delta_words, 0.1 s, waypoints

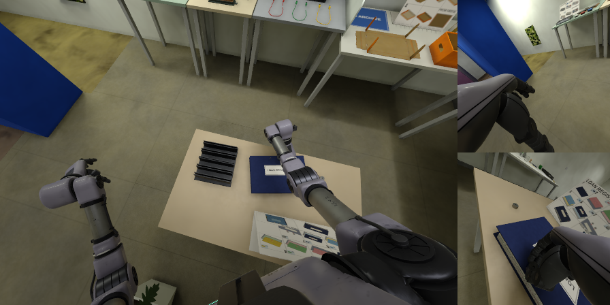R 336 873 311, 0 100 1, 45 1 -89, 16, tips 13 30 124, 22 59 125, 5 63 125, -12 42 56, -28 40 52. L -555 655 169, 0 99 15, 70 11 -70, 96, tips 15 12 123, 26 -105 124, 5 -106 125, -16 -106 122, -40 -102 103. Base. Camera 1702, 0 93 36, 100 0 0

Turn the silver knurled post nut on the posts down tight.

R left 4 down 1 tipaway 0 close 15t504519494i499493497m500487494r500501500l500501499 L left 1 up 1t500500500i500500500m500500500 B500500500
